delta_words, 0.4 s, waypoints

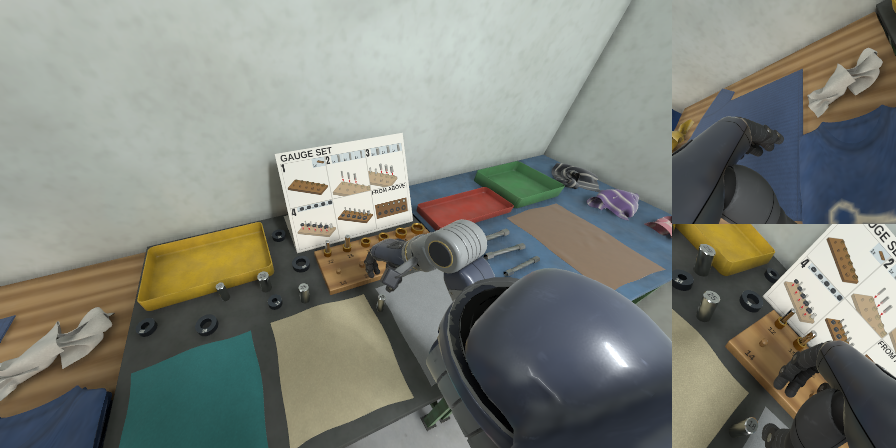R 106 493 365, 0 100 2, -56 -1 83, 36, tips 15 21 124, 24 72 125, 6 72 125, -10 40 66, -22 39 60. L -556 379 -51, 0 100 0, 72 0 -69, 96, tips 15 12 123, 21 -106 124, 4 -106 125, -13 -107 122, -28 -104 102. Base. Head -34 41. Camera 602, 0 66 75, 100 0 0

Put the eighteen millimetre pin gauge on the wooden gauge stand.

R right 6 down 32 near 14 ccw 1 open 1t500500500i500500499r500500500l501500499 L left 1 down 1 B500500500
